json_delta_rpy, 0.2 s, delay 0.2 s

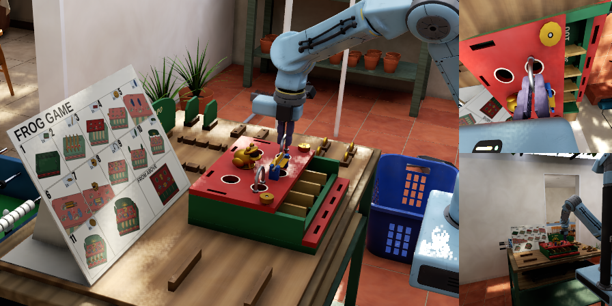R 498 105 137, 0 -2 -100, -100 0 0, 6. Camera 147 1438 730, 31 -85 -42, -93 -36 5

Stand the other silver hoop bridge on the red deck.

{"arm": {"position": {"x": -0.3, "y": -0.1, "z": -0.8}, "grip": 0.00}}
